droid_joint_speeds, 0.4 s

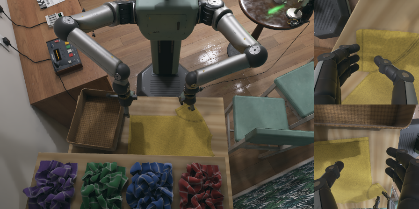R joints 126 35 -124 109 -69 23 -19, 511 -199 922, 1 0 -100, -100 1 -1, 85, tips 0 -56 145, 23 46 147, 0 46 147, -23 46 147. L joints 103 30 -115 116 -69 3 25, 448 130 792, 0 1 -100, 86 51 0, 28, tips 0 24 145, 23 -22 146, 0 -22 146, -23 -22 146. Torso joints 630. Base. Camera 942 -10 2008, -38 -3 -93, -2 100 -3

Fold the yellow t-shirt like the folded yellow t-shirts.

[-0.13, -0.04, -0.02, -0.05, 0.07, -0.10, 0.01, 0.57, 0.000, 0.027, 0.001, 0.000, -0.035, 0.000, 0.000, -0.035, 0.000, 0.000, -0.035, 0.000, 0.00, 0.00, 0.00, 0.00, 0.00, 0.00, 0.00, 0.78, 0.000, 0.000, 0.000, 0.000, 0.000, 0.000, 0.000, 0.000, 0.000, 0.000, 0.000, 0.000, 0.000, 0.000, 0.000, 0.000]
